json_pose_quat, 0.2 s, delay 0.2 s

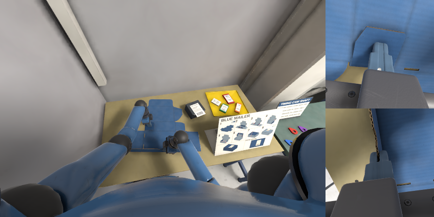R 333 -49 937, 5 34 -94, 99 -11 1, 2. L 544 48 884, -15 -16 -97, -99 10 14, 0. Base. Head -6 56. Camera 100 -9 1759, 56 -6 -83, -10 -99 0
{"right": {"position": [0.333, -0.049, 0.937], "rotation": [0.114, -0.733, -0.657, -0.134], "gripper": 0.002}, "left": {"position": [0.544, 0.048, 0.884], "rotation": [0.112, 0.671, -0.733, 0.008], "gripper": 0.000}, "base": [0.000, 0.000, 0.000], "head": [-0.105, 0.977]}

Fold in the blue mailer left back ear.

{"right": {"position": [0.333, -0.048, 0.934], "rotation": [0.114, -0.731, -0.660, -0.130], "gripper": 0.000}, "left": {"position": [0.545, 0.048, 0.881], "rotation": [0.111, 0.670, -0.734, 0.008]}, "head": [-0.103, 0.977]}
